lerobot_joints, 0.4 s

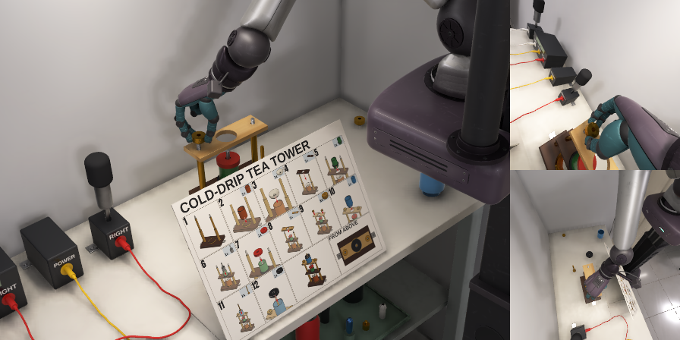R joints 7 58 37 109 44 -27 -67, 518 218 283, 0 0 -100, 91 42 0, 20, tips 15 27 124, 24 63 126, 6 63 125, -10 43 56, -22 41 51. Torso joints 936. Base. Camera -546 1045 1170, 60 -55 -59, -70 -71 -5
{"j1.pos": 7.1, "j2.pos": 58.2, "j3.pos": 37.1, "j4.pos": 109.5, "j5.pos": 43.9, "j6.pos": -27.5, "j7.pos": -67.4, "grip.pos": 21, "thumb_x.pos": 15.0, "thumb_y.pos": 27.5, "thumb_z.pos": 124.2, "index_x.pos": 23.7, "index_y.pos": 62.9, "index_z.pos": 126.1, "middle_x.pos": 5.8, "middle_y.pos": 62.8, "middle_z.pos": 125.0, "ring_x.pos": -9.9, "ring_y.pos": 43.2, "ring_z.pos": 55.8, "little_x.pos": -21.7, "little_y.pos": 41.5, "little_z.pos": 51.3, "t1.pos": 935.8, "forward.pos": 0.0, "left.pos": 0.0, "turn_left.pos": 0.0}

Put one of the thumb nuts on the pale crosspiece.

{"j1.pos": 6.6, "j2.pos": 58.4, "j3.pos": 36.9, "j4.pos": 109.1, "j5.pos": 44.1, "j6.pos": -27.5, "j7.pos": -67.4, "grip.pos": 5, "thumb_x.pos": 16.4, "thumb_y.pos": 37.9, "thumb_z.pos": 121.6, "index_x.pos": 22.5, "index_y.pos": 55.4, "index_z.pos": 124.0, "middle_x.pos": 5.8, "middle_y.pos": 59.6, "middle_z.pos": 123.7, "ring_x.pos": -10.0, "ring_y.pos": 43.5, "ring_z.pos": 55.6, "little_x.pos": -21.2, "little_y.pos": 41.0, "little_z.pos": 51.8, "t1.pos": 935.8, "forward.pos": 0.0, "left.pos": -0.1, "turn_left.pos": 0.0}
